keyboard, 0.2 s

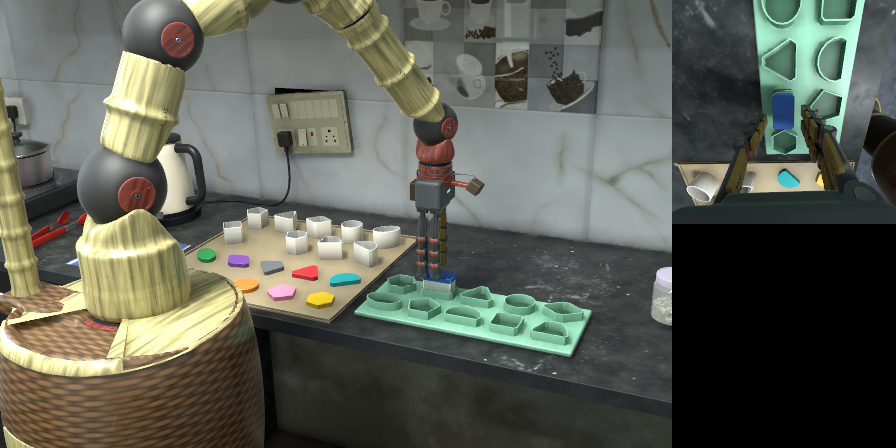R 165 628 1434, -1 100 0, -45 0 -90, 55. Camera 709, -2 35 94, 100 5 0

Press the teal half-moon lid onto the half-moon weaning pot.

> a35 r12 w18 q7
